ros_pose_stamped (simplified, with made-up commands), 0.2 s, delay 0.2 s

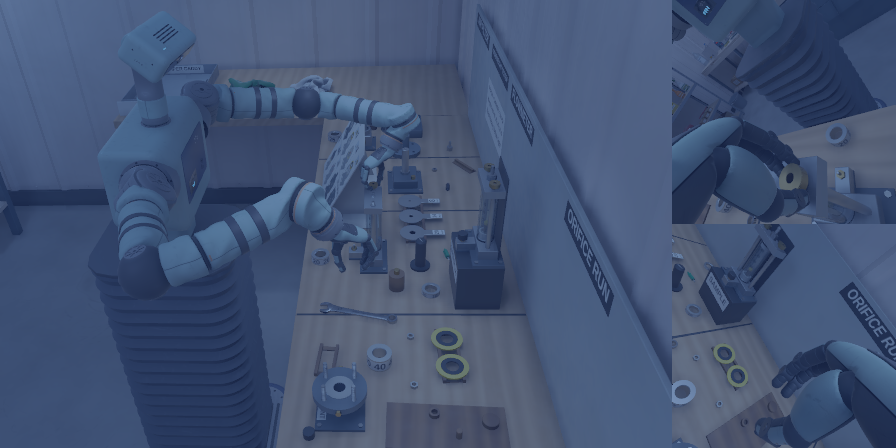R 470 -351 382, -1 1 -100, 94 34 0, 31, tips 13 18 104, 20 61 105, 5 61 106. L 506 215 228, -1 0 -100, 78 63 -1, 19, tips 12 -22 104, 21 -54 106, 5 -54 106. Base. Camera 519 -1330 1148, -7 82 -56, 100 5 -4
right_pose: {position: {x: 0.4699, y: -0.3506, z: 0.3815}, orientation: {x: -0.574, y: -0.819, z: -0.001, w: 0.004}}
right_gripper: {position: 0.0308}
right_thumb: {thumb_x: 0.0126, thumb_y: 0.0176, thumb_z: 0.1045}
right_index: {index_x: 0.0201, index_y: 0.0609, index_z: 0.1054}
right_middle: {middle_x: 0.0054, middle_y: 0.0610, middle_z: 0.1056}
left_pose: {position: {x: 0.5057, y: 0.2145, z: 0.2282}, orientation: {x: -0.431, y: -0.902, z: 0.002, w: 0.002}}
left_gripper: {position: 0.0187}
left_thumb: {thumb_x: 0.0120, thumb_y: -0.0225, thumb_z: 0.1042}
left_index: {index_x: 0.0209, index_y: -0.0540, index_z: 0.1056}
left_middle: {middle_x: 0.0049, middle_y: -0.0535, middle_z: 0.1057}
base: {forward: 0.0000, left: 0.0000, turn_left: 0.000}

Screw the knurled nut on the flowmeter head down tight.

right_pose: {position: {x: 0.4703, y: -0.3499, z: 0.3816}, orientation: {x: -0.574, y: -0.819, z: 0.000, w: 0.003}}
right_gripper: {position: 0.0310}
right_thumb: {thumb_x: 0.0124, thumb_y: 0.0175, thumb_z: 0.1046}
right_index: {index_x: 0.0203, index_y: 0.0606, index_z: 0.1059}
right_middle: {middle_x: 0.0054, middle_y: 0.0611, middle_z: 0.1055}
left_pose: {position: {x: 0.5059, y: 0.2158, z: 0.2280}, orientation: {x: -0.311, y: -0.951, z: -0.001, w: 0.004}}
left_gripper: {position: 0.0248}
left_thumb: {thumb_x: 0.0120, thumb_y: -0.0187, thumb_z: 0.1044}
left_index: {index_x: 0.0209, index_y: -0.0575, index_z: 0.1057}
left_middle: {middle_x: 0.0049, middle_y: -0.0568, middle_z: 0.1060}
base: {forward: 0.0000, left: 0.0001, turn_left: 0.000}
